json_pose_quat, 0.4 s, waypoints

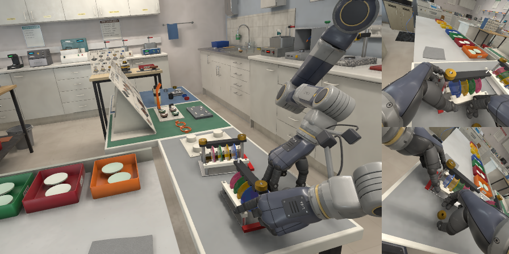R 374 -56 877, 0 0 -100, 100 -10 0, 40, tips 15 19 124, 24 74 126, 6 74 125, -10 40 66, -22 39 59. L 476 -4 897, 1 -76 -65, -100 0 -1, 61, tips 16 4 125, 16 -98 126, 6 -45 63, -11 -43 56, -22 -42 51. Base. Camera 712 428 1274, -21 -91 -35, -96 25 -8
{"right": {"position": [0.374, -0.056, 0.877], "rotation": [0.002, -0.741, -0.671, 0.001], "gripper": 0.040, "thumb": [0.015, 0.019, 0.124], "index": [0.024, 0.074, 0.126], "middle": [0.006, 0.074, 0.125], "ring": [-0.010, 0.040, 0.066], "little": [-0.022, 0.039, 0.059]}, "left": {"position": [0.476, -0.004, 0.897], "rotation": [0.293, 0.641, -0.642, 0.302], "gripper": 0.061, "thumb": [0.016, 0.004, 0.125], "index": [0.016, -0.098, 0.126], "middle": [0.006, -0.045, 0.063], "ring": [-0.011, -0.043, 0.056], "little": [-0.022, -0.042, 0.051]}, "base": [0.000, 0.000, 0.000]}

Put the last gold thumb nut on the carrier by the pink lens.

{"right": {"position": [0.374, -0.056, 0.874], "rotation": [0.000, -0.741, -0.672, -0.002], "gripper": 0.032, "thumb": [0.015, 0.024, 0.124], "index": [0.024, 0.069, 0.126], "middle": [0.006, 0.070, 0.125], "little": [-0.021, 0.039, 0.059]}, "left": {"position": [0.474, -0.006, 0.896], "rotation": [0.296, 0.643, -0.639, 0.300], "gripper": 0.046, "thumb": [0.021, -0.029, 0.125], "index": [0.016, -0.061, 0.127], "little": [-0.022, -0.042, 0.050]}}
